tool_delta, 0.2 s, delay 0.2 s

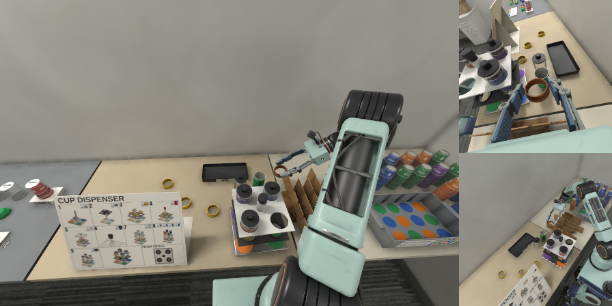R 234 581 511, -79 61 -7, -9 0 100, 58. Base. Camera 773, 0 69 72, 100 0 0

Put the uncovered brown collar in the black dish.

R525582554497493502495
